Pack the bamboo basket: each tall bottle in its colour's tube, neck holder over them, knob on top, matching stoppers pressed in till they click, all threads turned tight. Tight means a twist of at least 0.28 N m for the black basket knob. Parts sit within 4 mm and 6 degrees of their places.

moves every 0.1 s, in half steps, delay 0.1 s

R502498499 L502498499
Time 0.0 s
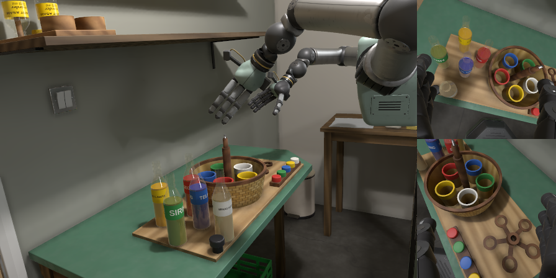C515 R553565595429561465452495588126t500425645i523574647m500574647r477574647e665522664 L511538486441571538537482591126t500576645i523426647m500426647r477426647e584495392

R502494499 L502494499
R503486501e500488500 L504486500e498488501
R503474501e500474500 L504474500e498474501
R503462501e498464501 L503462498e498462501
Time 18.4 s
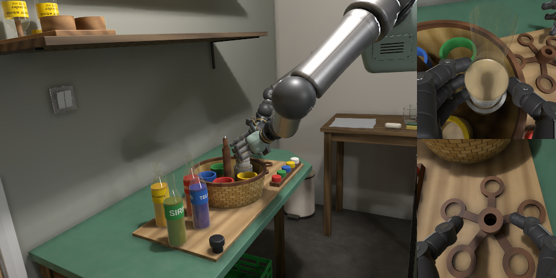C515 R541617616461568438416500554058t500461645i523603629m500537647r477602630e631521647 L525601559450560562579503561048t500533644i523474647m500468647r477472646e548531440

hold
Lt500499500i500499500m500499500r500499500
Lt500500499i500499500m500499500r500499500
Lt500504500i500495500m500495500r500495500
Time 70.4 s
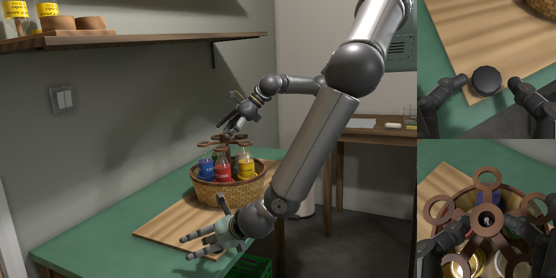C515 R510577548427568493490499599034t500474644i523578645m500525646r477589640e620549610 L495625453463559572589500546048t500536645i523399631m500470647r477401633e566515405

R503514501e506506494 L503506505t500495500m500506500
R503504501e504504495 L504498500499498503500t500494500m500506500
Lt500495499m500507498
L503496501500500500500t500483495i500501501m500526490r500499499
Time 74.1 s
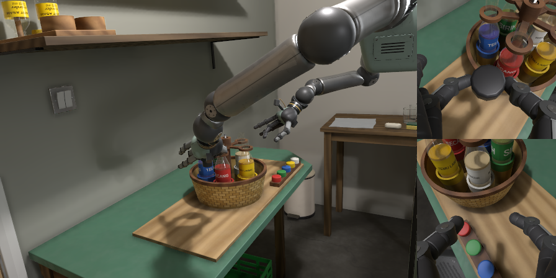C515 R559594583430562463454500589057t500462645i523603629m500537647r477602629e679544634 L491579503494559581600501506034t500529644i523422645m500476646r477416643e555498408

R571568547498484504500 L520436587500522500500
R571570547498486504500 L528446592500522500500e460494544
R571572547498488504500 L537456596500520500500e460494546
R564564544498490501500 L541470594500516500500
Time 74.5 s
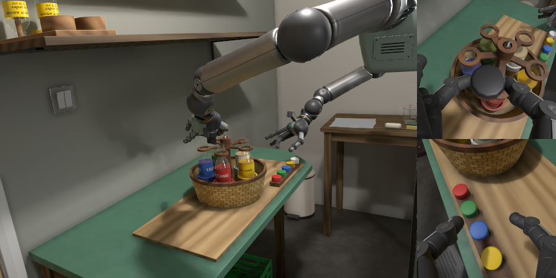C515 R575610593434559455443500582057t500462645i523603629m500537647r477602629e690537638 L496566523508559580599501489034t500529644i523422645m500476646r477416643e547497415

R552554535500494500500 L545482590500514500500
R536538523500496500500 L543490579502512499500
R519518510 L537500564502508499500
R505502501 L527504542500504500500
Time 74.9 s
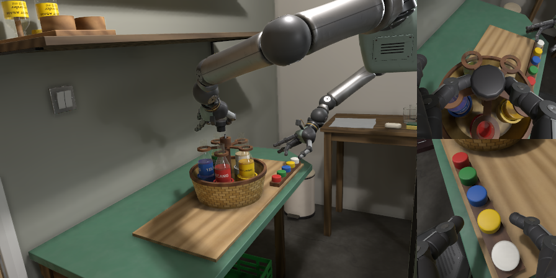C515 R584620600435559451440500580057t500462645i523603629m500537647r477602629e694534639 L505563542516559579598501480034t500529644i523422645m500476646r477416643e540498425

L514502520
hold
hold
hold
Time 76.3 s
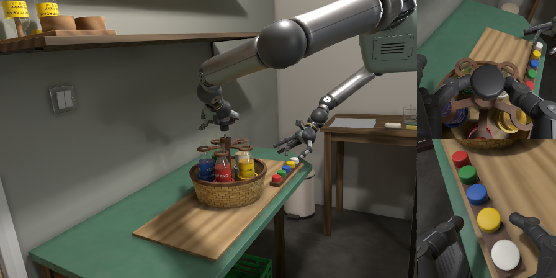C515 R584620600436559451440500580057t500462645i523603629m500537647r477602629e693534639 L508564546517559579598501479034t500529644i523422645m500476646r477416643e539500428

L503518498
L504516500
L502512499
L502506499
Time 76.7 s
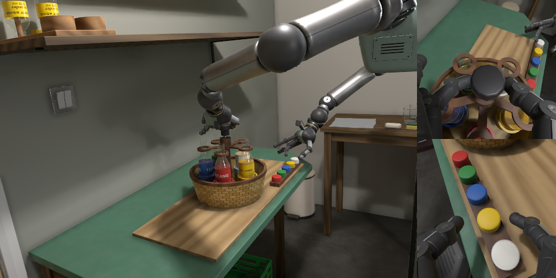C515 R584620600436559451440500580057t500462645i523603629m500537647r477602629e693534639 L508569546517559579598501479034t500529644i523422645m500476646r477416643e539502429

hold
hold
L502498499500502500500t500483495m500527490r500498499
Lt500501500m500501500r500499500
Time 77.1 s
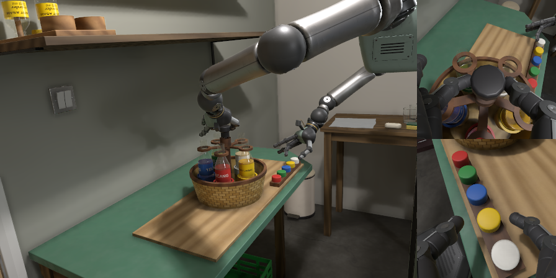C515 R584620600436559451440500580057t500462645i523603629m500537647r477602629e693534639 L508570546517559579598501479035t500529644i523422645m500476646r477416643e539503429

L503498501498502501500m500500501
Lm500500499
Lt500500499r500501500
L503498501498500501500t500501500i500498499m500500499r500499500
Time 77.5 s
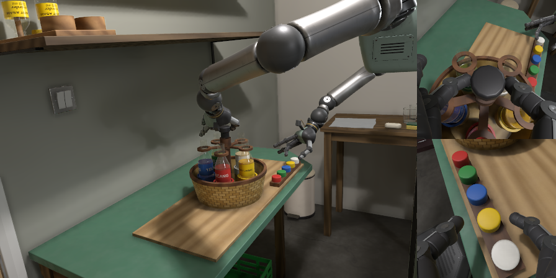C515 R584620600436559451440500580057t500462645i523603629m500537647r477602629e693534639 L508570545518560578597501477039t500531645i523422645m500474647r477415643e538502430

L503498501496504500500t500505500i500494497m500495500r500497498
L503498501491508501500t500510501i500487493m500489500r500489493
L501498502482514506500i500484490m500489500r500488492
L499496503477520509500t500505500i500485490m500494500r500490493e469464550
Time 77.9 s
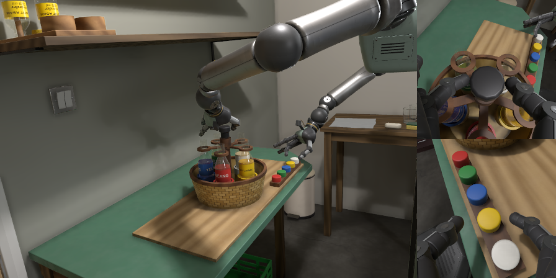C515 R584620600436559451440500580057t500462645i523603629m500537647r477602629e694534639 L508570546520563575597500474048t500535645i523416642m500469647r477412641e537501432

L500494504473524509500t500501500i500489492r500494495
L502496503474524511500t500499500i500493494r500495496
L504496502475522512500r500495495
L503496501475522512500i500498498r500496496
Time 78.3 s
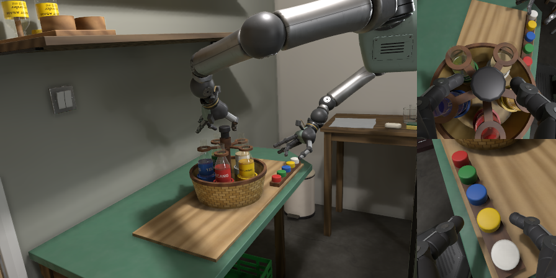C515 R584620600436559451440500580057t500462645i523603629m500537647r477602629e693534639 L507569546526576559591501459058t500539645i523400631m500463647r477402633e531494443

L502496503474524515500t500499500i500498499
L502498503474524515500r500496496
L505496504477522516500r500496496
L505496504478522517500
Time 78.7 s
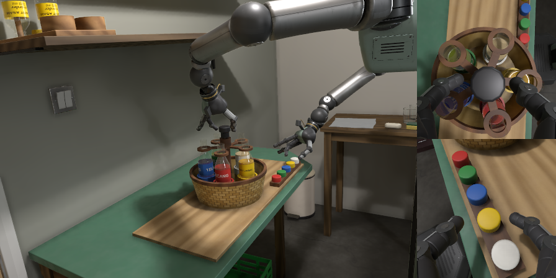C515 R584620600436559451440500580057t500462645i523603629m500537647r477602629e694534639 L507569546526588539583501444057t500539645i523397629m500463647r477402633e527487456

L504498502478524517500
L505498501478524517500
L505498501480524521500r500496496
L503496501482522522500e503470549
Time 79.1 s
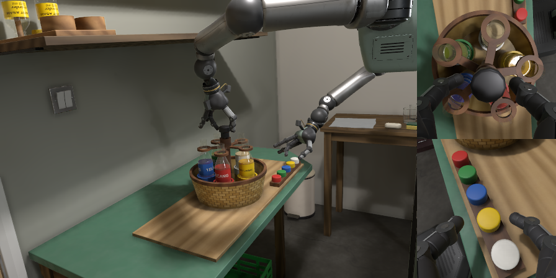C515 R584620600436559451440500580057t500462645i523603629m500537647r477602629e694534639 L508569547519596520572500430057t500538645i523397629m500463647r477402633e526481469

L505498501482522522500e504462551
L507498500482522522500e507458552
L504498500487518517500r500496496
L503498498491514512500
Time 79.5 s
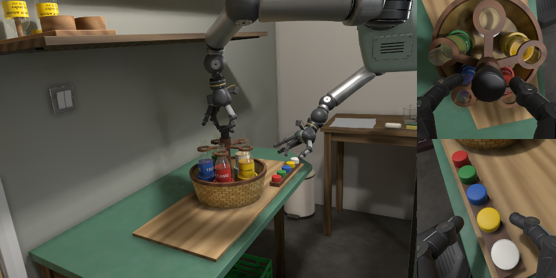C515 R584620600436559451440500580057t500462645i523603629m500537647r477602629e694534639 L508569547505600504559500419057t500538645i523397629m500463647r477402633e526473478

hold
L502498496499502503500
Lr500496496
hold
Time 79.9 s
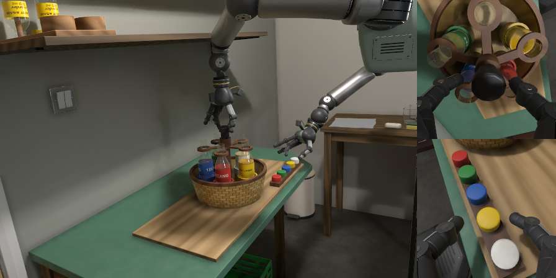C515 R584620600436559451440500580057t500462645i523603629m500537647r477602629e694534639 L508569547499600500554500416057t500538645i523397629m500463647r477402633e527471481

hold
hold
L501500497r500496496
L501502495
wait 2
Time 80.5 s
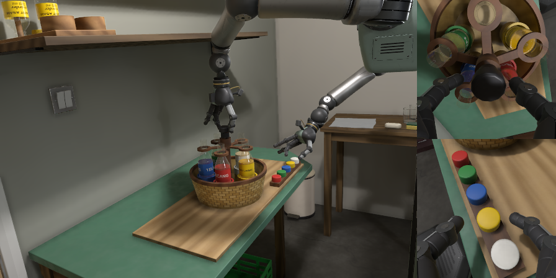C515 R584620600436559451440500580057t500462645i523603629m500537647r477602629e694534639 L508569547499600500554500416057t500538645i523397629m500463647r477403634e527471481

Lr500496497
hold
L501496497t500497500m500503500r500495495
L500492496t500493500m500507500
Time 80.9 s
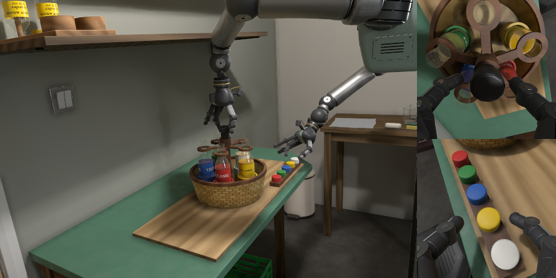C515 R584620600436559451440500580057t500462645i523603629m500537647r477602629e694534639 L508569547499600500554500416057t500538645i523397629m500463647r477401632e527471481

L499490494500502500500t500490500m500510500
Lt500488500m500511500
Lt500494500m500504500
Lt500491498i500501501m500513497r500497497
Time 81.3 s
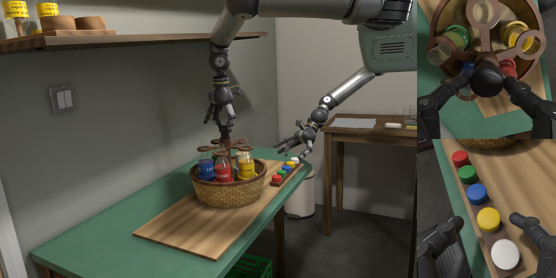C515 R584620600436559451440500580057t500462645i523603629m500537647r477602629e694534639 L508568547499600500553500415039t500529645i523397629m500473647r477402633e527470481

Lt500480493i500504503m500531488r500499499
Lt500469486i500507506m500545475r500502502
R501498497 Lt500468486i500506505m500546474r500504503
Lt500466485i500506505m500547473r500505503
Lt500467485i500506505r500505503
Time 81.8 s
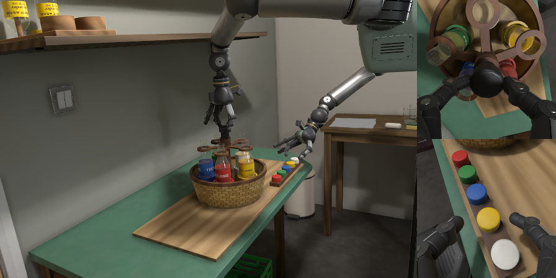C515 R584620600436559451440500580057t500462645i523603629m500537647r477602629e694534639 L508568547499600500553500415034t500527644i523403634m500475646r477405636e527470481

Li500506505r500507504
Lr500507504
L502498496500510500500r500507504
L502498496500530500500r500507504
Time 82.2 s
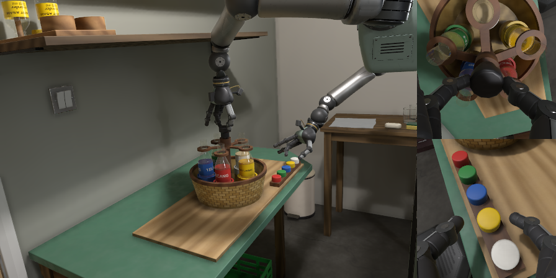C515 R584620600436559451440500580057t500462645i523603629m500537647r477602629e694534639 L508568547499600500553500415034t500527644i523410639m500475646r477413640e527470481

L503500498500556500500
L503500498500580500500i500499499r500505502
L503500498500594500500e505476513
L502500499500598500500
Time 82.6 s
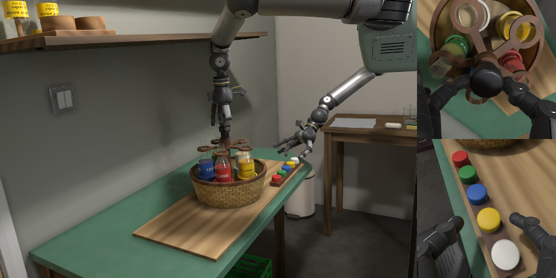C515 R584620600436559451440500580057t500462645i523603629m500537647r477602629e694534639 L508568547499600500517500401034t500527644i523413641m500475646r477420644e527469481

L502500499500600500500
L503500498500598500500
L503502498500600500500e508476518
L502502499500596500500
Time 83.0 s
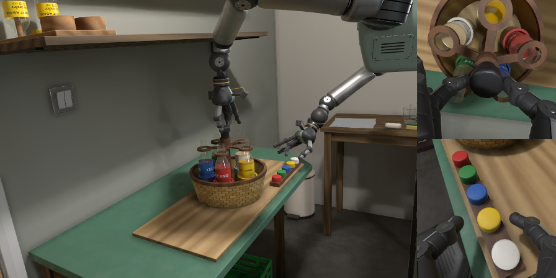C515 R584620600436559451440500580057t500462645i523603629m500537647r477602629e693534639 L508568546499600500446499416034t500527644i523416643m500475646r477422645e528463483

L503500498500598500500e503492510
L503500498500598500500e499508505
L502502499500598500500
L504502500500600500500e501500506
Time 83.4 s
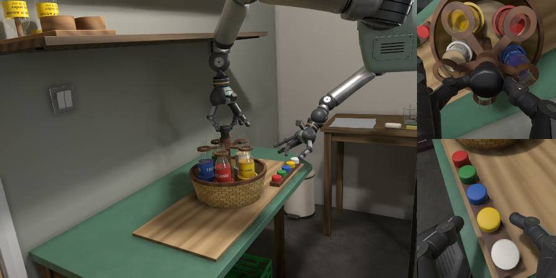C515 R584620600436559451440500580057t500462645i523603629m500537647r477602629e693534639 L508568546499600499404499473034t500527644i523416643m500475646r477422645e529461484

L504500500500600500500e499506503
L504500500500598500500e499506503
L504500500500598500500e499504503
L504500500500598500500
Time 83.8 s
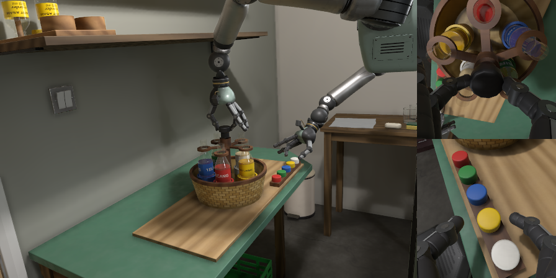C515 R584620600436559451440500580057t500462645i523603629m500537647r477602629e693534639 L508568546499600499411500545034t500527644i523416643m500475646r477422645e529460485

L504502500502590499500e499506503
L506500499502568499500
L506500499500542500500
L506502499500520500500
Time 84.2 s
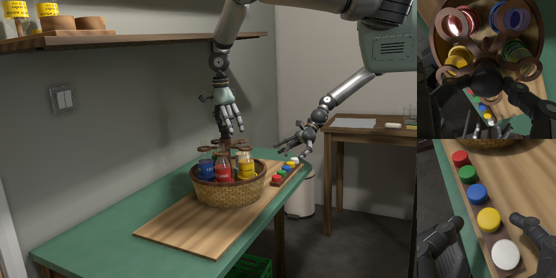C515 R584620600436559451440500580057t500462645i523603629m500537647r477602629e694534639 L508568546499600499455500589034t500527644i523416643m500475646r477422645e530460485

hold
hold
L501498497500500500500
hold
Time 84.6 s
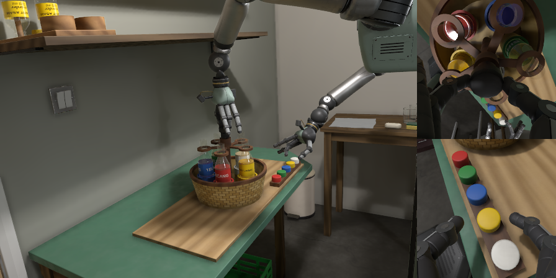C515 R584620600436559451440500580057t500462645i523603629m500537647r477602629e694534639 L507568546499600499463500593034t500527644i523416643m500475646r477422645e530459485

hold
hold
L503500498500498500500t500472489m500542479
L503500498502496499500t500488497i500498499m500519494
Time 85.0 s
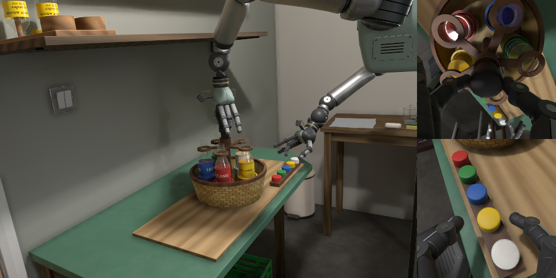C515 R584620600436559451440500580057t500462645i523603629m500537647r477602629e694534639 L507568546499600499463501593034t500527644i523416643m500475646r477422645e530459485

Lt500501500i500499500m500500501
L503502498500498500500
Lm500500499
L501502497500496500500t500500499i500501500m500500499
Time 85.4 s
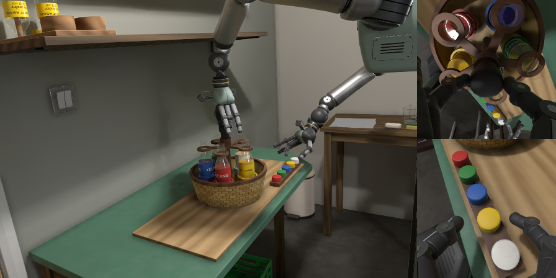C515 R584620600436559451440500580057t500462645i523603629m500537647r477602629e694534639 L508568546499600499461501592039t500529645i523415643m500473647r477422645e530460485

L501500497500478500500t500502500i500497498m500498499r500496498
L500498496500458500500t500506500i500494496m500494500r500491495
L500498496501430502500t500508500i500488492m500493500r500487492
L501498495501408502500t500505500i500488492m500495500r500487492
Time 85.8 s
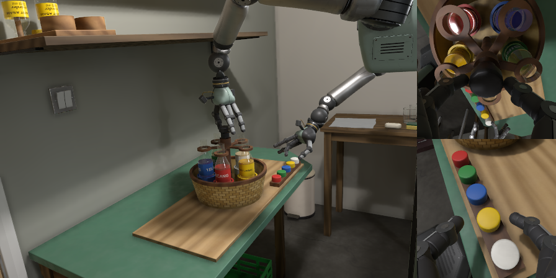C515 R584620600436559451440500580057t500462645i523603629m500537647r477602629e694534639 L508568546499600499441500581045t500532644i523412640m500469646r477416642e529461485

L502498496500400500500i500490492m500498500r500485490
L501498497500396500500i500494495e495522496
L501500497500398500500t500500501r500492494
L503500498500396500500
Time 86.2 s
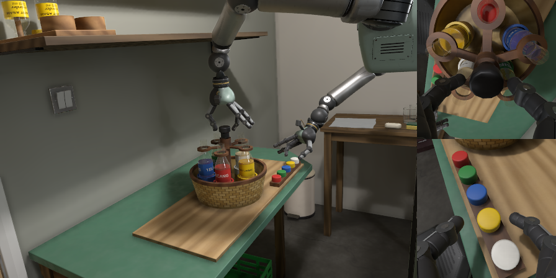C515 R584620600436559451440500580057t500462645i523603629m500537647r477602629e694534639 L508568546499600499402499519052t500536644i523402633m500466646r477401632e528466482

L503498498500396500500i500496497
L501498497500398500500e499508503
L501498497500398500500e501496506
L502498496500398500500e501498506
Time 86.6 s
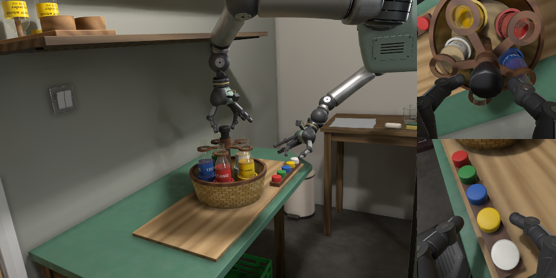C515 R584620600436559451440500580057t500462645i523603629m500537647r477602629e694534639 L508568546499600500417499445052t500536645i523398630m500466646r477398629e527470481

L503498498500398500500e500502504
L502498499500396500500e499506503
L501498497500396500500e500502504
L501500495500398500500e500502504
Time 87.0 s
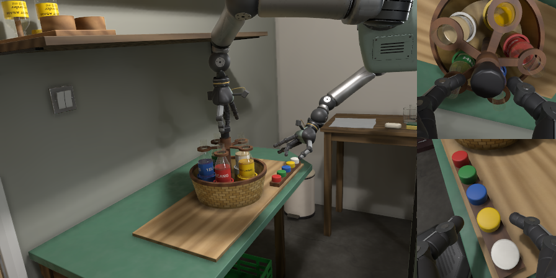C515 R584620600436559451440500580057t500462645i523603629m500537647r477602629e694534639 L508568547499600499478499402052t500536645i523398629m500466646r477398629e527470481

L501498497500398500500e501498506
L502498499500396500500
L502498499500396500500e500502504
L501500497500398500500e501496506
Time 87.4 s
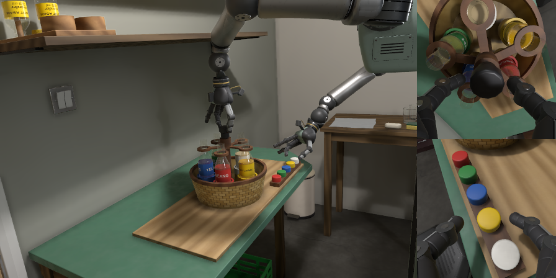C515 R584620600436559451440500580057t500462645i523603629m500537647r477602629e694534639 L508568547499600499553500415052t500536645i523398629m500466646r477398629e527471481

L501498497500396500500
L502500496500402500500
L501498497501418502500
L501498497500442500500
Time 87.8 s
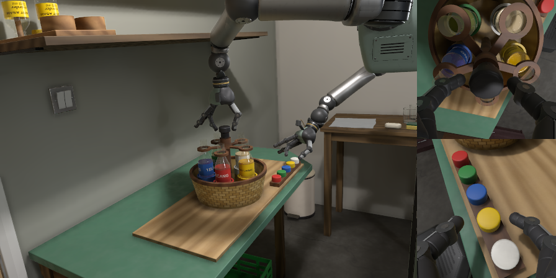C515 R584620600436559451440500580057t500462645i523603629m500537647r477602629e694534639 L508568547499600499596500473052t500536645i523398629m500466646r477398629e527473480

L501498497500468500500
hold
hold
hold
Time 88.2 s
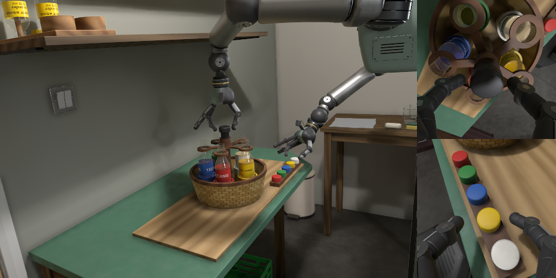C515 R584620600436559451440500580057t500462645i523603629m500537647r477602629e694534639 L508568547499600499600501494052t500536645i523398629m500466646r477398629e526475480

L502498496t500496500m500503501
L502498496501502502500t500493500m500507501
L502498496t500490500m500510500
Lt500489500m500511500
Lt500494500m500506500
